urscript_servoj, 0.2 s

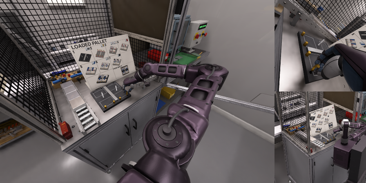R joints 78 109 -89 110 127 -41 -51, 359 -413 50, 19 11 -98, 84 50 22, 4, tips 12 31 104, 20 50 105, 5 47 105, -9 36 47, -18 35 42. Torso joints 623. Base. Head -60 43. Camera 91 -75 450, 36 -63 -68, -87 -50 0
servoj([1.3693, 1.9106, -1.5486, 1.9132, 2.2219, -0.7088, -0.8886])
rq_move(242)
set_thumb([0.012, 0.031, 0.104])
set_index([0.020, 0.050, 0.105])
set_middle([0.005, 0.047, 0.105])
set_ring([-0.009, 0.036, 0.047])
set_little([-0.018, 0.035, 0.042])
set_torso([0.623])
set_base([0.000, 0.000, 0.0000])
set_head([-1.0503, 0.7506])

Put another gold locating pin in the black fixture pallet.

servoj([1.3594, 1.9137, -1.5362, 1.9152, 2.2012, -0.7177, -0.8755])
rq_move(255)
set_thumb([0.013, 0.040, 0.101])
set_index([0.019, 0.044, 0.103])
set_middle([0.005, 0.044, 0.103])
set_ring([-0.009, 0.036, 0.046])
set_base([0.000, 0.000, 0.0002])
